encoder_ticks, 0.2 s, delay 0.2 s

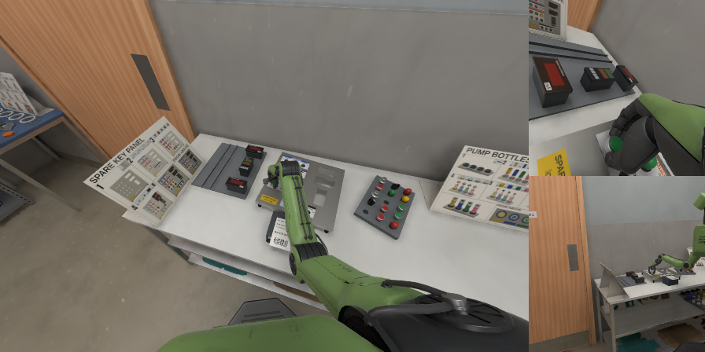R joints 25 -5 81 -70 -8, 624 -103 76, 0 0 -100, 99 15 0, 22, tips 15 28 124, 24 64 125, 5 66 125, -10 43 56. Torso joints 830. Base. Camera 127 -8 721, 64 -7 -76, -10 -99 0
2338,1990,2966,1256,1959,22,15,28,124,24,64,125,5,66,125,-10,43,56,830,0,0,2048

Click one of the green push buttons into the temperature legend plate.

2337,1991,2969,1253,1959,27,15,25,124,24,68,125,5,69,125,-10,43,56,830,0,0,2048
